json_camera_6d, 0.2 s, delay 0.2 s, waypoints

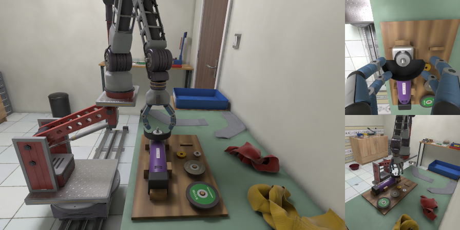R -61 37 751, -5 92 39, 100 2 9, 95, tips 19 -43 147, 18 68 146, -18 52 147, -18 -33 147. Camera 469, 6 -91 -41
{"arm": {"position": [-0.061, 0.037, 0.751], "rotation": [-0.079, -0.398, 0.914, 0.996, 0.016, 0.093], "gripper": 0.095, "thumb": [0.019, -0.043, 0.147], "index": [0.018, 0.068, 0.146], "middle": [-0.018, 0.052, 0.147], "ring": [-0.018, -0.033, 0.147]}}

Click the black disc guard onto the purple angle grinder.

{"arm": {"position": [-0.061, 0.032, 0.763], "rotation": [-0.075, -0.392, 0.917, 0.996, 0.019, 0.089], "gripper": 0.088, "thumb": [0.019, -0.035, 0.147], "index": [0.018, 0.067, 0.146], "middle": [-0.018, 0.053, 0.147], "ring": [-0.018, -0.031, 0.147]}}
